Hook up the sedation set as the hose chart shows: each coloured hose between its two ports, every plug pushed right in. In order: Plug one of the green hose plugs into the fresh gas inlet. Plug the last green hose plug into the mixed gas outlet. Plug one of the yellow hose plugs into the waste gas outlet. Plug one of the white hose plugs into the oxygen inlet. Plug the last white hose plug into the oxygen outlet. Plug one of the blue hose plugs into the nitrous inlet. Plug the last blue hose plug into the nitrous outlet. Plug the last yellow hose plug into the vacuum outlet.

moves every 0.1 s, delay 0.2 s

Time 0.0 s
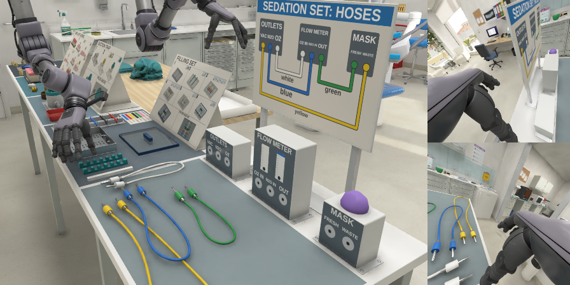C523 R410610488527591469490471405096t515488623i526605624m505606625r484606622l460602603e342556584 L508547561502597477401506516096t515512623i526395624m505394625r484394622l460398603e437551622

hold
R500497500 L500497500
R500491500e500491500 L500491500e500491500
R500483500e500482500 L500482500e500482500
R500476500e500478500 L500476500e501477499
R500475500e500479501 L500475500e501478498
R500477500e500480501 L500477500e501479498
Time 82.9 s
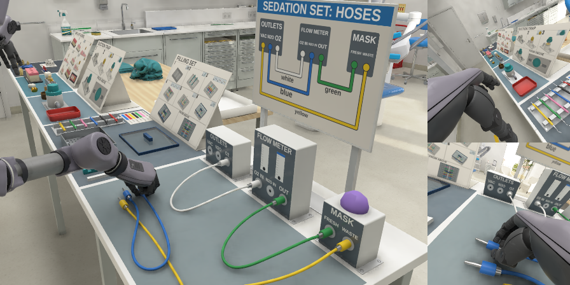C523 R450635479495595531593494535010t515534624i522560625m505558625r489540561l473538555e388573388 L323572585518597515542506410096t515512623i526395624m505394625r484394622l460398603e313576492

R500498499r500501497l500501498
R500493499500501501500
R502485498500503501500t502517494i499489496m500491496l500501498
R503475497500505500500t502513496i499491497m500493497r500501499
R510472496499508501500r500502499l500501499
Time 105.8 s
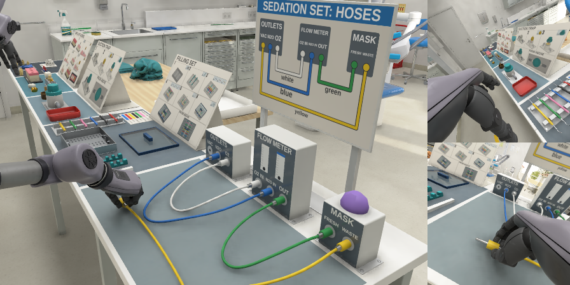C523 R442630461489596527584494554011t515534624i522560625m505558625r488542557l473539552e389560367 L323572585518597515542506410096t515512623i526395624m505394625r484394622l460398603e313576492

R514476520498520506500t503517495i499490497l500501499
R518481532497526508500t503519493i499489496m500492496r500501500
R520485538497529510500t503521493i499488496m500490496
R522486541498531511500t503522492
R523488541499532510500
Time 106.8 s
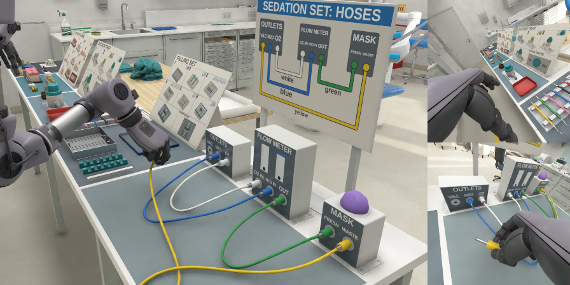C523 R462615495499594533590515459010t515534624i522560625m505558625r488543556l472540551e393581423 L323572585517597515542506410096t515512623i526395624m505394625r484394622l460398603e313576492

R521511545494532492500
R521511539494527494500
R520512531496522496500
R517511519498514498500
R511508509499507500500
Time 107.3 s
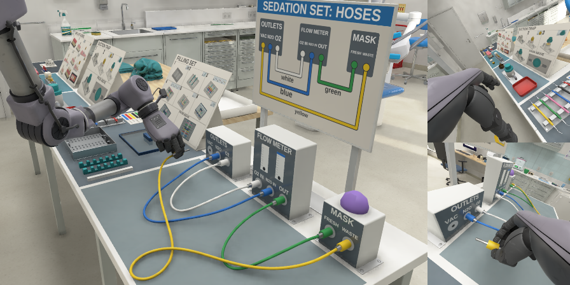C523 R473622516524595518558501419010t514534624i522560625m505558625r488543556l472540551e406573458 L323572585517597515542506410096t515512623i526395624m505394625r484394622l460398603e313576492

R505504503500503500500
R501501501t504518494i499489496m500491496
Rt503515496i499491497m500493497
Rt503515495
hold
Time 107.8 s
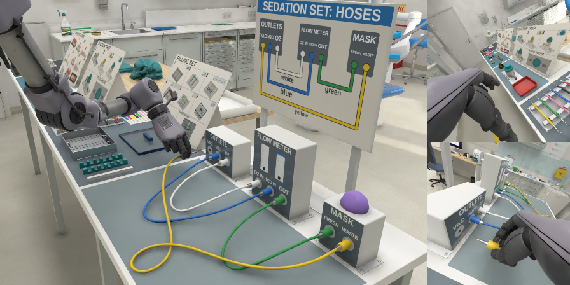C523 R476624518526595516552500415011t515534624i522560625m505558625r488543556l472540551e410570463 L323572585518597515542506410096t515512623i526395624m505394625r484394622l460398603e313576492

hold
hold
hold
R505501503
R511501506499501501500
R518501510
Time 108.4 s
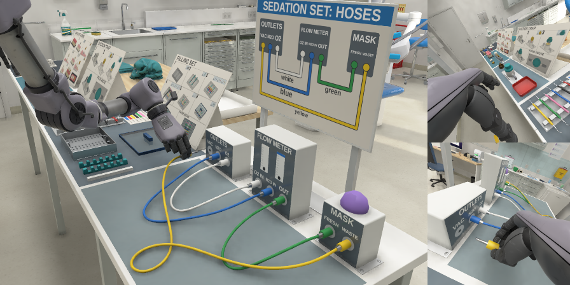C523 R477624519525595516552500415011t515534624i522560625m505558625r488543556l472540551e410570463 L323572585518597515542506410096t515512623i526395624m505394625r484394622l460398603e313576492

R522501512500501501500t503516494i499490496m500492496
R519501510500501501500
R513500508500501501500t503519493i499489496
R508500505t503521492i499488496m500491495
R505500503t503516495i499491497m500494497
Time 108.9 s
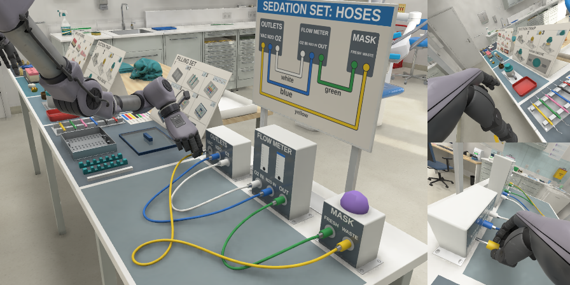C523 R486625524524596514551500414011t515533624i522560625m505558625r488543556l472540551e419563472 L323572585518597515542506410096t515512623i526395624m505394625r484394622l460398603e313576492

R502500501
Rm500493497
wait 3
R504499503t503521493i499488496m500490496
R508498506t503523492i499487496m500490495
R509496507500500499500
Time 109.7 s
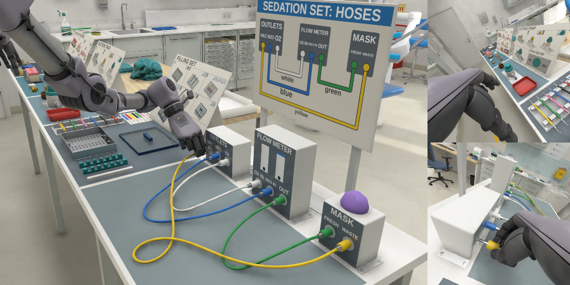C523 R488625525524596514551500414011t515533624i522560625m505558625r488543556l472540551e421561474 L323572585518597515542506410096t515512623i526395624m505394625r484394622l460398603e313576492

R510495508501500498500t505526489i499485494m500488493
R510496508501501499500t505529488i499483493m500486493
R511495509502501499500t506531486i499482492m500485492
R512494510502501498500
R513493511t505532485i499483493
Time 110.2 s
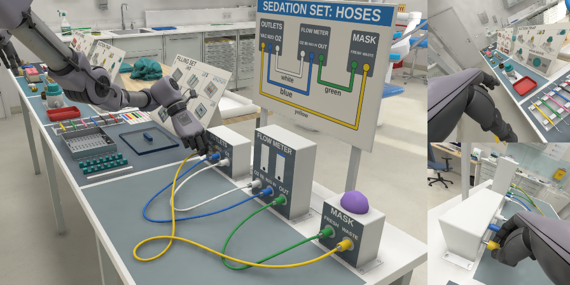C523 R490624526524596513549500413010t514534624i522560625m505558625r488543556l472540551e423557478 L322572584517597514542506410096t515512623i526395624m505394625r484394622l460398603e313576492

R514494512
R513495511
hold
R510494509
hold
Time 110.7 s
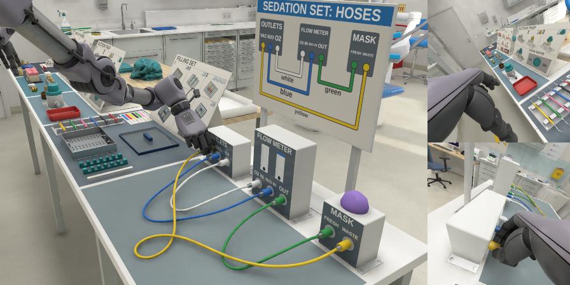C523 R492625528525596513548499412010t512535624i522560625m505559625r488543556l472540551e426552481 L322572584517597514542506410096t515512623i526395624m505394625r484394622l460398603e313576492

hold
R508495507t503517494i499491497m500492496
R506496505502498499500t500499500i500499500m500499500
R505497504501498500500i500501500m500501500
R503499502
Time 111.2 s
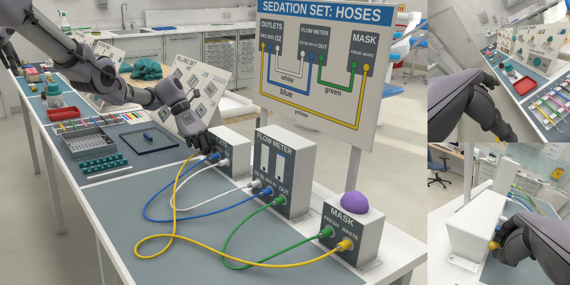C523 R492625528525596514549500413011t512534624i522561626m505560625r488543556l472540551e425553480 L322572584517597514542506410096t515512623i526395624m505394625r484394622l460398603e313576492

R501500500500498500500t500500499i500501500m500501500
R499500498t500499500m500501500
R497496498t500495500i500504500m500505500
R495490497t502492500i501507499m500509500r500498504l500499504
R491481494t502493500i501505499m500507500r500499505
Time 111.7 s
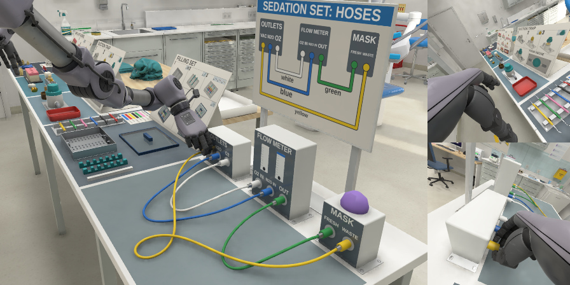C523 R492624527524596514550500414017t512531624i522563626m505562625r488543556l472540551e424556478 L323572585518597515542506410096t515512623i526395624m505394625r484394622l460398603e313576492

R486474491t502497500i500503500r500499505l500499504
R478469486r500499506l500499505
R472466483
R470468481r500499504l500499503
R471469481
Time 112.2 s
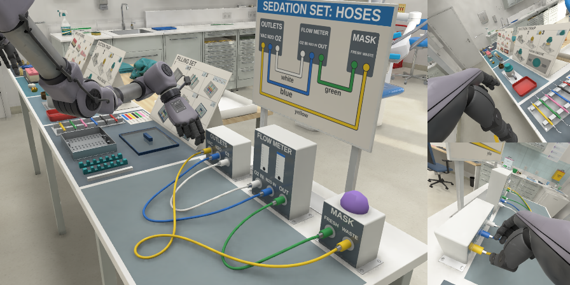C523 R483609521524596514551500414029t515525624i522569625m505569625r489541564l473538558e415566468 L323572585518597514542506410096t515512623i526395624m505394625r484394622l460398603e313576492

R477477486l500500501
R485485491
R493493496
hold
R500500500
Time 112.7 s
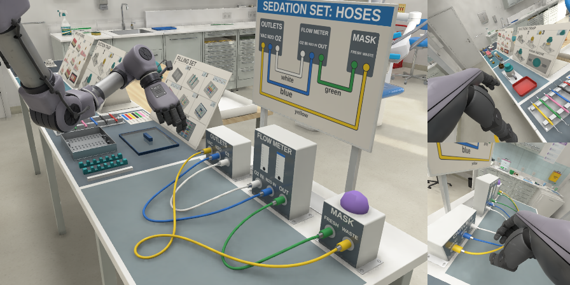C523 R472599515524596514551500414029t515525624i522569625m505569625r489540566l473538559e406571463 L323572585518597515542506410096t515512623i526395624m505394625r484394622l460398603e313576492

hold
hold
hold
hold
hold
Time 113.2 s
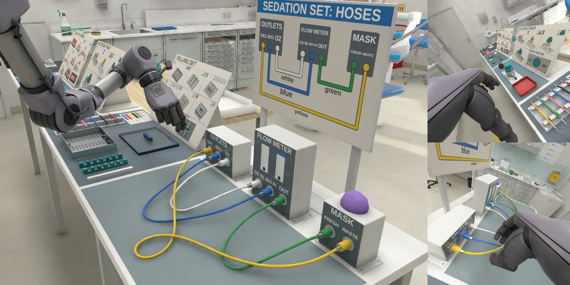C523 R472599515524596514551500414029t515525624i522569625m505569625r489540566l473538559e406571463 L323572585518597515542506410096t515512623i526395624m505394625r484394622l460398603e313576492

hold
hold
hold
hold
hold
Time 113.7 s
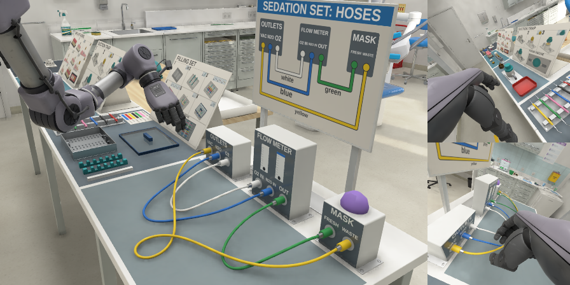C523 R472599515524596514551500414029t515525624i522569625m505569625r489540566l473538559e406571463 L323572585518597515542506410096t515512623i526395624m505394625r484394622l460398603e313576492

done
